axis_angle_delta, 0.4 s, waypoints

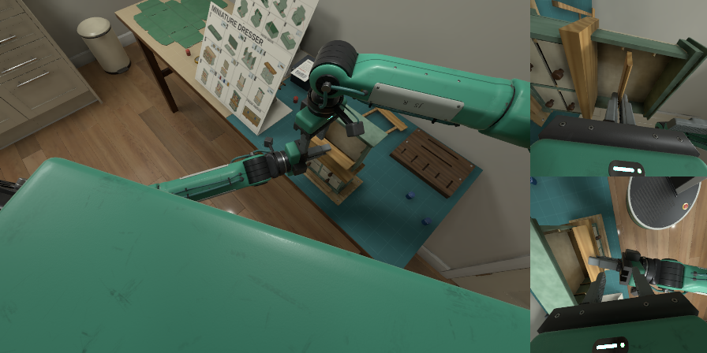R 494 23 260, 0 0 -100, -86 50 0, 50. L 544 -19 172, 61 -79 0, 0 0 100, 5. Base. Camera 116 21 755, 44 15 -89, 32 -95 0

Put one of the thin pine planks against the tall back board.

right position: 0.0 0.0 0.0; rotation: -0.28 -0.96 -0.04 0.5
left position: 0.2 0.0 0.0; rotation: 0.80 -0.42 0.42 0.1; gripper: 0.0
base: 0.0 0.0 0.0
